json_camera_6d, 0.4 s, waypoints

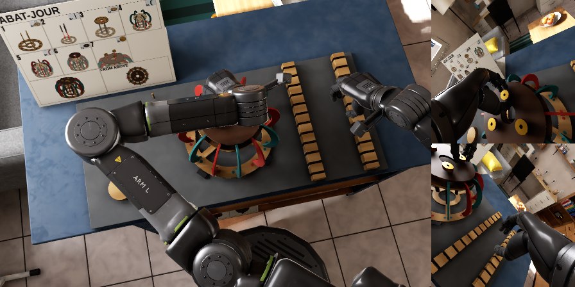R 316 -97 1014, 1 27 96, -52 -82 23, 36, tips 15 22 124, 23 72 125, 6 72 125, -10 40 66, -21 39 60. L 28 -117 1026, 2 26 97, 54 81 -23, 29, tips 15 -25 125, 24 -69 126, 6 -69 125, -10 -40 66, -21 -39 60. Base. Camera 1165, -1 -27 -96
{"right": {"position": [0.316, -0.097, 1.014], "rotation": [-0.853, 0.503, -0.135, -0.521, -0.821, 0.234], "gripper": 0.036, "thumb": [0.015, 0.022, 0.124], "index": [0.023, 0.072, 0.125], "middle": [0.006, 0.072, 0.125], "ring": [-0.010, 0.040, 0.066], "little": [-0.021, 0.039, 0.060]}, "left": {"position": [0.028, -0.117, 1.026], "rotation": [0.844, -0.522, 0.124, 0.536, 0.813, -0.229], "gripper": 0.029, "thumb": [0.015, -0.025, 0.125], "index": [0.024, -0.069, 0.126], "middle": [0.006, -0.069, 0.125], "ring": [-0.010, -0.040, 0.066], "little": [-0.021, -0.039, 0.060]}, "base": [0.000, 0.000, 0.000]}

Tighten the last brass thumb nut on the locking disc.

{"right": {"position": [0.317, -0.097, 1.015], "rotation": [-0.853, 0.503, -0.135, -0.521, -0.821, 0.235], "gripper": 0.036, "thumb": [0.015, 0.022, 0.125], "index": [0.023, 0.073, 0.126], "middle": [0.006, 0.073, 0.125], "ring": [-0.010, 0.041, 0.066], "little": [-0.021, 0.039, 0.060]}, "left": {"position": [0.028, -0.118, 1.026], "rotation": [0.115, -0.958, 0.262, 0.993, 0.109, -0.038], "gripper": 0.017, "thumb": [0.015, -0.032, 0.125], "index": [0.024, -0.062, 0.126], "middle": [0.006, -0.064, 0.125], "ring": [-0.010, -0.040, 0.065], "little": [-0.021, -0.038, 0.059]}, "base": [0.000, 0.000, 0.000]}
